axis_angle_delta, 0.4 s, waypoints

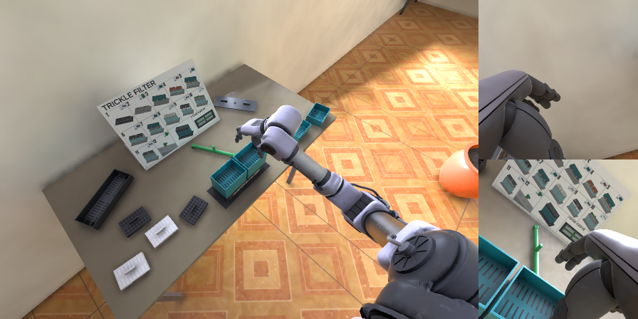R 500 -409 951, 0 0 -100, 100 1 0, 94, tips 15 -8 124, 25 101 126, 5 101 125, -11 40 66, -27 38 59. L 502 405 1069, 29 21 -93, -91 -25 -34, 96, tips 15 12 123, 26 -105 124, 5 -106 125, -16 -106 122, -40 -102 103. Base. Head -46 57. Camera 209 -52 1577, 38 -39 -84, -72 -70 0

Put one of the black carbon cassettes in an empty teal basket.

right position: -0.1 0.3 -0.1; rotation: 0.98 0.18 -0.08 0.1; gripper: 9.4; thumb: 0.0 -0.1 0.0; index: 0.0 0.0 0.0; middle: 0.0 0.0 0.0; ring: 0.0 0.0 0.0; little: 0.0 0.0 0.0
left position: -0.1 0.3 0.1; rotation: 0.98 0.21 -0.02 0.1
base: -2.1 7.8 -0.1
